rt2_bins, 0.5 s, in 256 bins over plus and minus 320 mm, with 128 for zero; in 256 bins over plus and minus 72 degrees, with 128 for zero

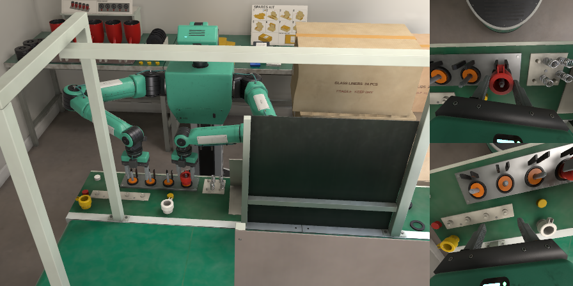R 550 -226 115, 1 -1 -100, 3 100 -1, 72. L 467 -29 66, 0 0 -100, 20 98 0, 52. Base. Camera 1988 273 1293, -82 -9 -56, -10 100 -2

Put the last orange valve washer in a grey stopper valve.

0 134 139 126 128 128 128 89 128 128 128 128 128 128 103 128 128 128
